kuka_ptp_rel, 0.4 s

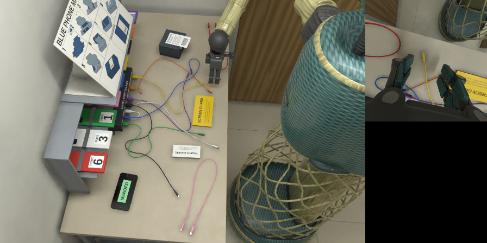R joints 103 80 41 136 -116 -64 -114, 421 -369 56, 0 0 -100, 8 100 0, 66. Torso joints 813. Base. Camera 530 728 1396, 2 -52 -85, -100 -4 0

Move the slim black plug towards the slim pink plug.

PTP_REL {A1 -0.74, A2 -4.03, A3 0.55, A4 0.21, A5 0.11, A6 0.73, A7 5.79}
